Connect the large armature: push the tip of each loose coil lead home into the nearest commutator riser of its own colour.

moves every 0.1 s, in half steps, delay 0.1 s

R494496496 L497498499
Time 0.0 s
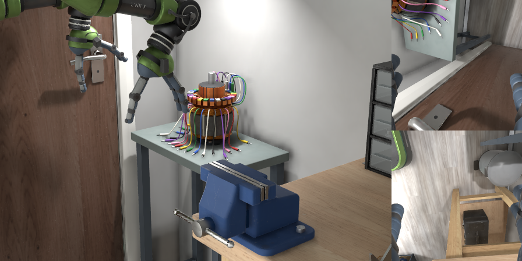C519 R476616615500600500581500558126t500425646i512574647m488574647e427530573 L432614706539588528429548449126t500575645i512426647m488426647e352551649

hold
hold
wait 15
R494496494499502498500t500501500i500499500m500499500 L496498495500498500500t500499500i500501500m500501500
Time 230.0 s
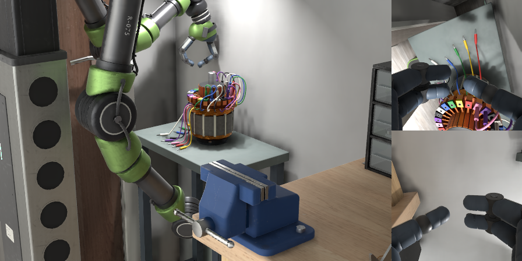C519 R547673613576500565435500576014t500484630i512515631m488515631e453602565 L498623762477597493596524517014t500516630i512486631m488486631e440594702

hold
hold
hold
L497498499
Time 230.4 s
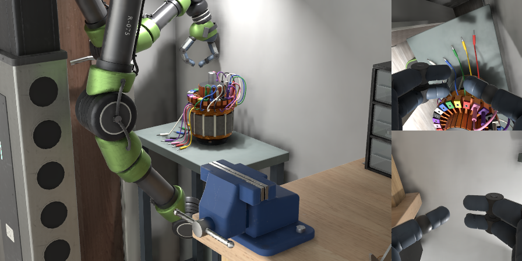C519 R548674612577500564436499577014t500484630i512515631m488515631e453601565 L499623763478597494596523518014t500516630i512486631m488486631e440594702

L495498498
hold
hold
L499498498
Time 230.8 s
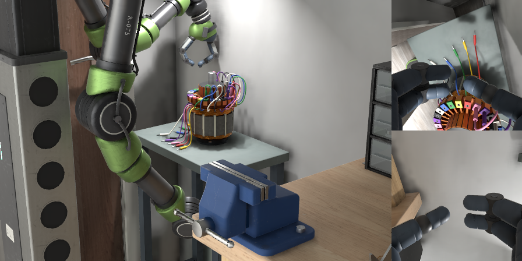C519 R548674612577500564436500577014t500484630i512515631m488515631e453601565 L498623762478597494596523518014t500516630i512486631m488486631e440594702

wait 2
L487554494494506494500
L477608489490510489500
L474654488
L490660495501502496500
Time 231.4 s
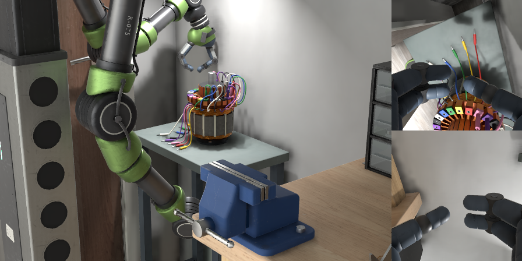C519 R548674612577500564436499577014t500484630i512515631m488515631e453601565 L497631762480598491597521515014t500516630i512486631m488486631e437596700

L513660508507496502500
R499500498 L529650517510492505500
L528602518510492505500
L516552509
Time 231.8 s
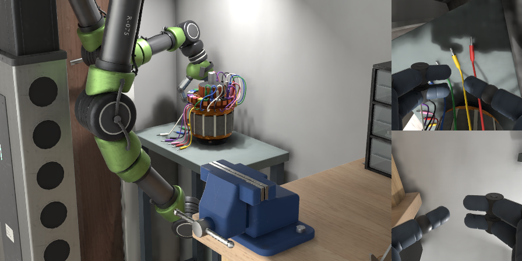C519 R548673612577500564436500577014t500484630i512515631m488515631e453601565 L497655762481598491597520515014t500516630i512486631m488486631e436597698

hold
hold
hold
hold
